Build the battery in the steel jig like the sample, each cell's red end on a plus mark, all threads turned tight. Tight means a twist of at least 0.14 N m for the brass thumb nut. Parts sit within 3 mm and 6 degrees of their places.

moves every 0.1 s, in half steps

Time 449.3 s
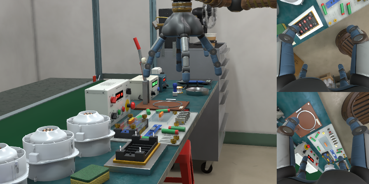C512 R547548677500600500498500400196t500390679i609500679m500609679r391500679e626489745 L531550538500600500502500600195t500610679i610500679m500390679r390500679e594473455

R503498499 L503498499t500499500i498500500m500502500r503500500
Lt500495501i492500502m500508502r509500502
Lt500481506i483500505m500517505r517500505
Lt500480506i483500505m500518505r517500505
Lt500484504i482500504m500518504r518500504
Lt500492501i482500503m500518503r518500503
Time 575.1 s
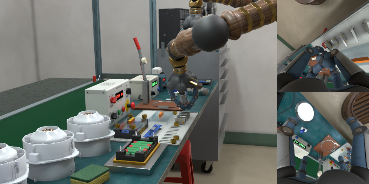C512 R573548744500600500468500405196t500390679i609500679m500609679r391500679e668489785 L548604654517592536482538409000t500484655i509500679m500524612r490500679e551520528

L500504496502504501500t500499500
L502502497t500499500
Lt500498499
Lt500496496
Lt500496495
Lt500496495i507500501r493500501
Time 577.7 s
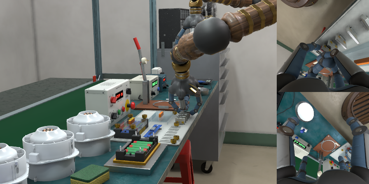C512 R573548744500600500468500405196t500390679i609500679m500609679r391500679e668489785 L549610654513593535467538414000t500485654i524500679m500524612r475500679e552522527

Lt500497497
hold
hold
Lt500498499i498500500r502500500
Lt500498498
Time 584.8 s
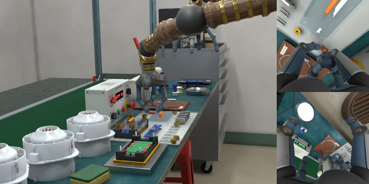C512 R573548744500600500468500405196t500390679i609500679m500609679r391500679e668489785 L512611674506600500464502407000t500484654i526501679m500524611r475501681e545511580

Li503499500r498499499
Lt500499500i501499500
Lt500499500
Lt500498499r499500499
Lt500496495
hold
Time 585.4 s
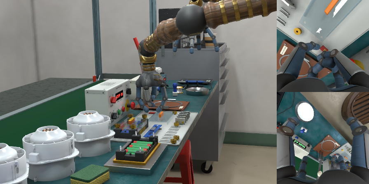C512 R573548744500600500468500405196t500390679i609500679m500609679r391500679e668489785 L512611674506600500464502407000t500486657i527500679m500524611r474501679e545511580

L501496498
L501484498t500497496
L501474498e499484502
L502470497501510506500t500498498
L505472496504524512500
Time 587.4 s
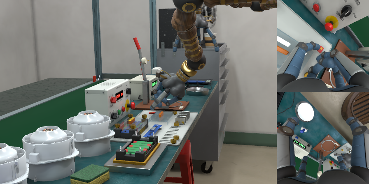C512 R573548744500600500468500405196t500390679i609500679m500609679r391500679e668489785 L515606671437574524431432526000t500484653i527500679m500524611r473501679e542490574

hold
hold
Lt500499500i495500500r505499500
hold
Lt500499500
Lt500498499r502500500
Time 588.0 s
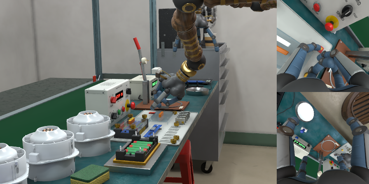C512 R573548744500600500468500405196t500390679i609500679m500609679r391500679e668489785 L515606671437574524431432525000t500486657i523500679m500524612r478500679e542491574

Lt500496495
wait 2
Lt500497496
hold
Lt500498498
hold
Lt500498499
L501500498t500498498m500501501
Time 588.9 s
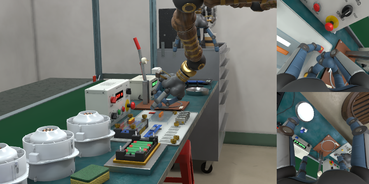C512 R573548744500600500468500405196t500390679i609500679m500609679r391500679e668489785 L515606671437574524431432525000t500484653i523500679m500524611r478500679e542491574

L498506499
L497514501
L496516500499500502500
L496514500t500498499
L497510501t500498498
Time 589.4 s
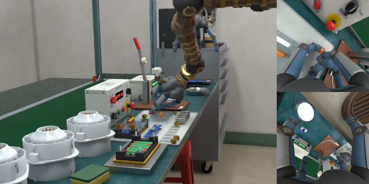C512 R573548744500600500468500405196t500390679i609500679m500609679r391500679e668489785 L514610672436573523431432526000t500484653i523500679m500524611r478500679e542493575

L498506499t500499498
Lt500499498m500501500
hold
Lt500498498
hold
Lt500498498i498500500r502500500
Lt500498498
Lt500498498i498500500r502500500
Lt500498498i498500500r502500500
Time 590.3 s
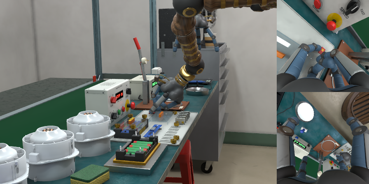C512 R573548744500600500468500405196t500390679i609500679m500609679r391500679e668489785 L513611672436573523431432526000t500483651i520500679m500524611r480500679e542494575

Li498500500r502500500
Lt500498499i498500500r502500500
Li498500500m500501501r502500500
Lt500499500i498500500r502500500
Lt500498499i498500500r502500500
Lt500499499i498500500r502500500
Li498500500r502500500
Lt500499499i498500500r502500500
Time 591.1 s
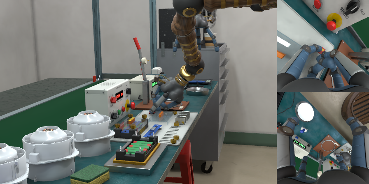C512 R573548744500600500468500405196t500390679i609500679m500609679r391500679e668489785 L513611672436573523431432526000t500484653i517500679m500524611r483500679e542494575

Lt500499499i498500500r502500500
Lt500499498i498500500r502500500
Li498500500r502500500
Lt500498498i498500500r502500500
Lt500498497i498500500r502500500
Lt500497497i498500500r502500500
Lt500498498i498500500r502500500
Li498500500r503500500
Lt500498500i498500500
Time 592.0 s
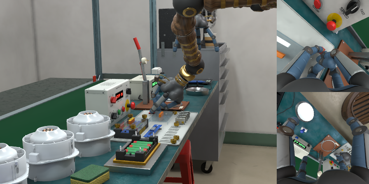C512 R573548744500600500468500405196t500390679i609500679m500609679r391500679e668489785 L513611672436573523431432526000t500483651i512500679m500525611r488500680e542494575

L501496498t500498500i498500499r502500499
L501494498t500498499i497500499
L501492498t500499499i497500499
L502492497r501501499
L502490497i496500499r502501499
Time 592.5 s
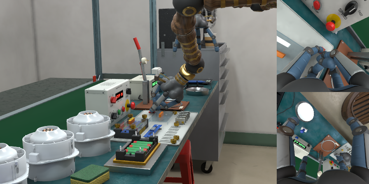C512 R573548744500600500468500405196t500390679i609500679m500609679r391500679e668489785 L514610672436573524431432526000t500484653i511500680m500524611r489500679e542493575

L501490498i496500498r504501498
L501488498r505500498
L501488498t500499498i498500499
L499490497
hold
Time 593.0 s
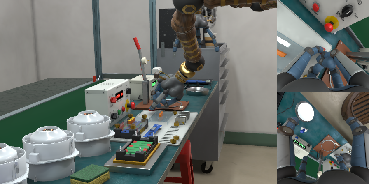C512 R573548744500600500468500405196t500390679i609500679m500609679r391500679e668489785 L514607672436573524431432526000t500484652i511500680m500524611r490500679e542492574

hold
hold
L505490496e501494503
L508482495e499486502
L507484497e500490500
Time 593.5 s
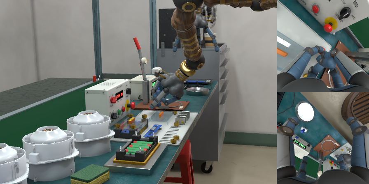C512 R573548744500600500468500405196t500390679i609500679m500609679r391500679e668489785 L514605672436573524431432525000t500484652i511500680m500525611r490500679e542489574

L506494499503498499500e500502500
L499494497511488498500
L503500495519478493500
L501494498524474492500
L501498498526474493500
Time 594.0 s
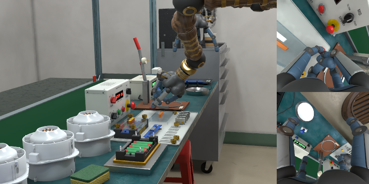C512 R573548744500600500468500405196t500390679i609500679m500609679r391500679e668489785 L515604671436573524426433507000t500484652i511500680m500524611r490500679e542494570

L501498498525474494500
L502496497523474493500
L502496497524474492500
L501498498526474493500
L502498497525474494500
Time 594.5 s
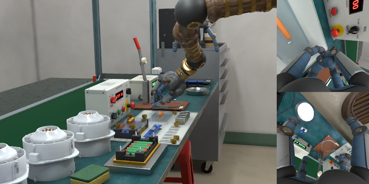C512 R573548744500600500468500405196t500390679i609500679m500609679r391500679e668489785 L515604671436572524424440475000t500484652i511500680m500524611r490500679e543505563

L504496498524474492500e507538485
L501496498524474492500
L501498498523474493500
L501498498525474494500
L500498496526474493500
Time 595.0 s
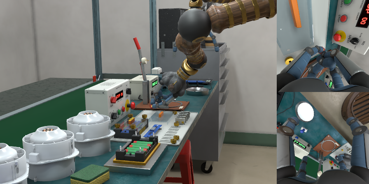C512 R573548744500600500468500405196t500390679i609500679m500609679r391500679e668489785 L515603671434571524432457441000t500485653i511500680m500525611r490500679e545516558

L502496497524476492500
L502496497524476492500e512536489
L499498497526474493500
L499500497526474493500
L499500497523474493500
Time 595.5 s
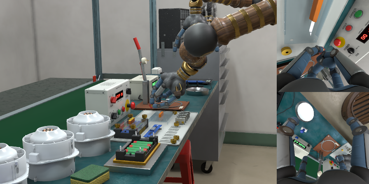C512 R573548744500600500468500405196t500390679i609500679m500609679r391500679e668489785 L515603671434571525447480418000t500484652i511500680m500524611r490500679e549528553

L499498497523474493500
L499500497526476493500
L501500498526476493500
L501500498526474493500e519538496
L501500498526474493500
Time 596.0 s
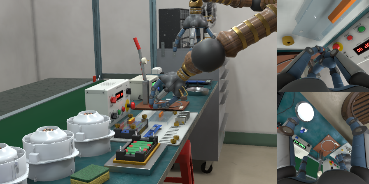C512 R573548744500600500468500405196t500390679i609500679m500609679r391500679e668489785 L514603671434570526466502406000t500484652i511500680m500525611r490500679e554539550

L499500497524476492500
L499500497524476492500
L499500497526474493500
L501500498526474493500
L501500498526476493500
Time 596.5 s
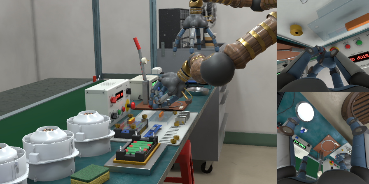C512 R573548744500600500468500405196t500390679i609500679m500609679r391500679e668489785 L514604671433570526494530405000t500485653i511500680m500524611r490500679e562551548

L501500498526476493500
L501500498524474492500
L499500497524474492500e526532507
L501502498526476493500
L501500498525476494500
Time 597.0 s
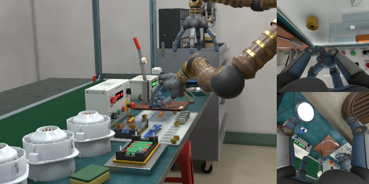C512 R573548744500600500468500405196t500390679i609500679m500609679r391500679e668489785 L513604671432569526519551416000t500484652i511500680m500524611r490500679e570562549

L501500498526476493500
L501500498526476493500
L501500498526476493500
L501500498526476493500e527528510
L499500497524474492500
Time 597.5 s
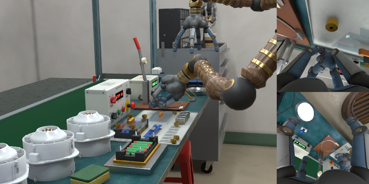C512 R573548744500600500468500405196t500390679i609500679m500609679r391500679e668489785 L513605671432568527540566436000t500484652i511500680m500525611r490500679e580571550

L501500498524474492500
L501500498526476493500
L501500498526476493500
L501500498526476493500
L501500498523480493500
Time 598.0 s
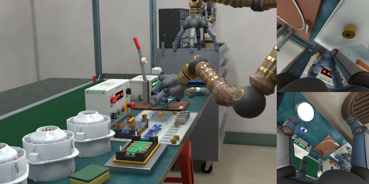C512 R573548744500600500468500405196t500390679i609500679m500609679r391500679e668489785 L513605671431567527559574469000t500485653i511500680m500524611r490500679e589580554

L499502497514488497500
L499502497e499498502
L498504499
L498508499500500500500
L500506500
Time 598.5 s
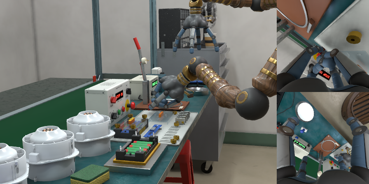C512 R573548744500600500468500405196t500390679i609500679m500609679r391500679e668489785 L512607671430567527562575476000t500484652i511500680m500524611r490500679e591581554

hold
L501498498
hold
hold
L502506497504500505500
L503514495507500511500
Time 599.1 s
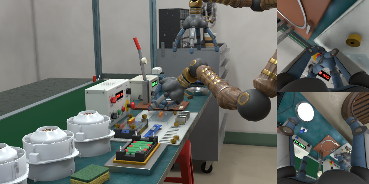C512 R573548744500600500468500405196t500390679i609500679m500609679r391500679e668489785 L512608671429564528560577478000t500484652i511500680m500525611r490500679e593582554

L503514495506500516500
L503510495506500516500
L504508498
L501506498
L499502497
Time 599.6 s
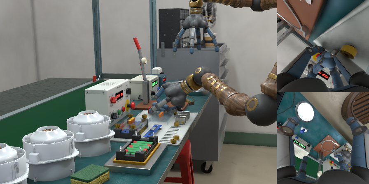C512 R573548744500600500468500405196t500390679i609500679m500609679r391500679e668489785 L513611671424557530554582480000t500484652i511500680m500524611r490500679e599586552

hold
L502498497502500501500
hold
hold
L501500498501500503500
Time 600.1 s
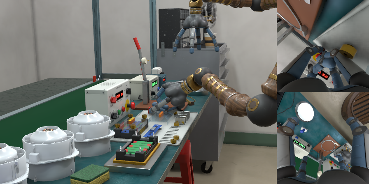C512 R573548744500600500468500405196t500390679i609500679m500609679r391500679e668489785 L513611671423556531553583481000t500484652i511500680m500525611r490500679e600586552

L501502498501500506500
L503502499
Li499500499r500500499
L501504498i500500499
Lr499499500
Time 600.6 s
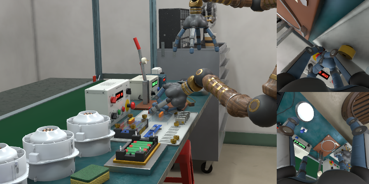C512 R573548744500600500468500405196t500390679i609500679m500609679r391500679e668489785 L513611671423555531552583481000t500484652i512500680m500524611r490500679e601586552

Li499500499r500499500
Li498500499
Li502500500r498500500
hold
Lr498501500
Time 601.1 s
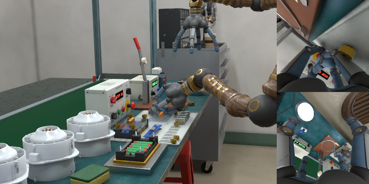C512 R573548744500600500468500405196t500390679i609500679m500609679r391500679e668489785 L513611671423555531552583481000t500484652i512500679m500524611r488500679e601586552

Li502500500r498501500
Li502500500r498500500
Li502500500r498500500
Li502500500r498500500
Li502500500r498500500
Li502500500r498500500
Li502500500r498500500
Li502500500r498500500
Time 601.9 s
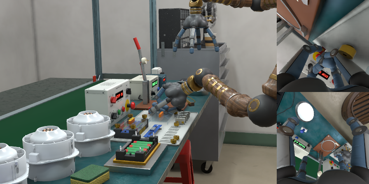C512 R573548744500600500468500405196t500390679i609500679m500609679r391500679e668489785 L513611671423555531552583481000t500483652i517500679m500525611r484500679e601586552

Li502500500r498500500
Li502500500r498500500
L501500498i505500499m500502502r495500500
L507490497e496498500
L512478496502498501500i503500500e497498498
L511470493507492493500
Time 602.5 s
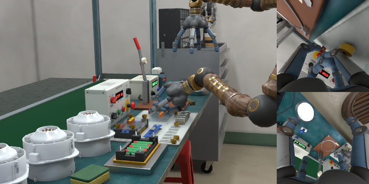C512 R573548744500600500468500405196t500390679i609500679m500609679r391500679e668489785 L514609671422555531552583482000t500485653i522500678m500525611r479500679e601586551

L510470492513486480500m500501502
L509472496522474462500
L505476496528460449500e467484552
L498478499528452444500e448472560
L490478501525448445500e442462562
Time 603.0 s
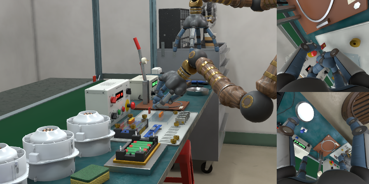C512 R573548744500600500468500405196t500390679i609500679m500609679r391500679e668489785 L516603670439576523579558518000t500484652i522500679m500525611r478500679e595584562

L486482503521444445500e438454568
L481488504517442447500e438450568
L480492506510440450500
L478494505507436452500
L478496505501434453500
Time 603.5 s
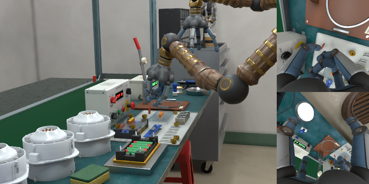C512 R573548744500600500468500405196t500390679i609500679m500609679r391500679e668489785 L511601671474596510571512570000t500485653i522500679m500525612r478500679e580571580

L478500505497436456500
L481504504495448466500
L487508501495462478500
L494508498496480491500
L497504498498494499500
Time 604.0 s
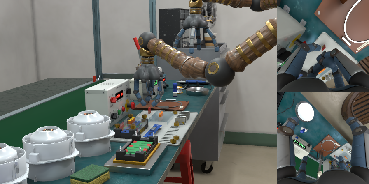C512 R573548744500600500468500405196t500390679i609500679m500609679r391500679e668489785 L508603672500600501537500593000t500485653i522500679m500525612r478500679e573559594

L499500497e493490500
hold
hold
hold
Li493500500r507500500
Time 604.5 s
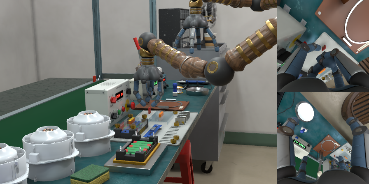C512 R573548744500600500468500405196t500390679i609500679m500609679r391500679e668488785 L508603672500600500536500593000t500484653i522500679m500525612r478500679e573558594

hold
Li493500500r507500500
Li497500500r503500500
hold
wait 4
L504504498
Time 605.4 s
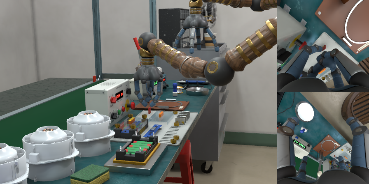C512 R573548744500600500468500405196t500390679i609500679m500609679r391500679e668488785 L508603672499600500536500593000t500485653i515500679m500525612r485500679e573558594

L505512496
L504514498
L502510497
L502510497
L501510498
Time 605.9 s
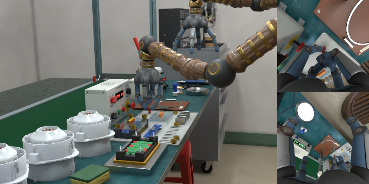C512 R573548744500600500468500405196t500390679i609500679m500609679r391500679e668488785 L508607672500600500536500593000t500484652i515500679m500525612r485500679e574560593

L501506498
L501502498
hold
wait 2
Li495500500r505500500
hold
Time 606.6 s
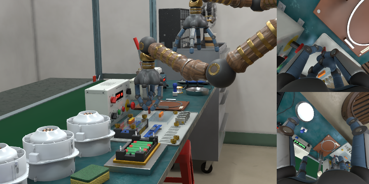C512 R573548744500600500468500405196t500390679i609500679m500609679r391500679e668488785 L508608672499600500536500593000t500485653i514500679m500525612r486500679e574560593

hold
hold
Li497500499r503500499
Li496500498r504500498
Li494500497r505500497
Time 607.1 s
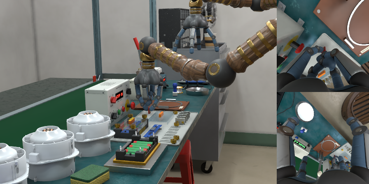C512 R573548744500600500468500405196t500390679i609500679m500609679r391500679e668488785 L508608672499600500536500593000t500484652i511500680m500525612r489500680e574560593

Li494500496r506499496
Li493500496r507499496
Li493500495r507499496
hold
hold
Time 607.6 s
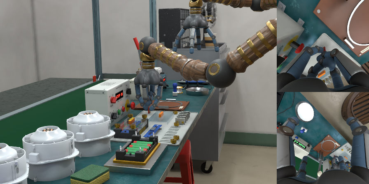C512 R573548744500600500468500405196t500390679i609500679m500609679r391500679e668488785 L508608672499600500536500593000t500485653i510500678m500525612r490500679e574560593

L502486497
L502472497
L502456494501510498500
L502444489501520498500
L500450486500520500500
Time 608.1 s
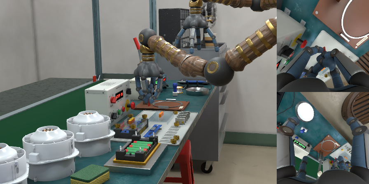C512 R573548744500600500468500405196t500390679i609500679m500609679r391500679e668488785 L508599671500600501543499590000t500485653i510500678m500525612r490499679e572558593

L500466486498516499500
L501482491
L500494496500502500500
hold
hold
L500488488500508500500
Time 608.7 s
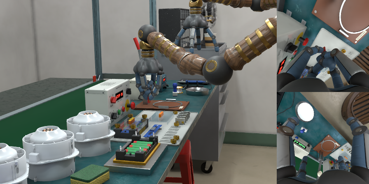C512 R573548744500600500468500405196t500390679i609500679m500609679r391500679e668488785 L508595670500600500549500587000t500484652i510500678m500525612r490499679e571557592

L500476474500518500500
L498472447500530500500e477492450
L496474420500542500500e463486413
L495484400501550498500e466488396
L495494392500554496500e480494397
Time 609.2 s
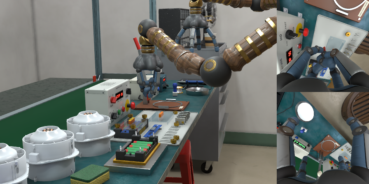C512 R573548744500600500468500405196t500390679i609500679m500609679r391500679e668489785 L507589653499600500575501566000t500485653i510500678m500525612r490499679e565556574

L496500391499556497500e488496403
L495500392499556497500e496496405
L495498392499554497500e494484401
L495498392499554497500e487464385
L494498390499554497500e484444376
